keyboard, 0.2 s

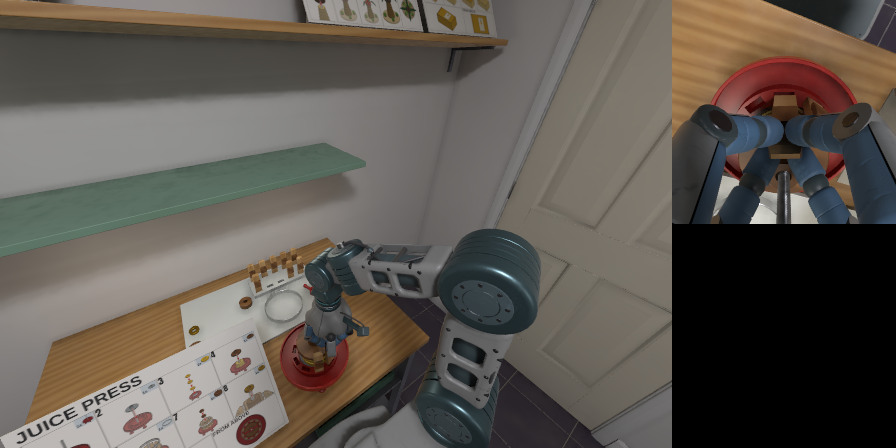R -17 614 363, 0 100 0, -99 0 -13, 13, tips 0 -14 157, 15 0 156, 0 18 156, -18 0 157. Base. Camera 782, 0 55 83, 100 0 0

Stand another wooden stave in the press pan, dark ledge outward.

> f1 s1 x13
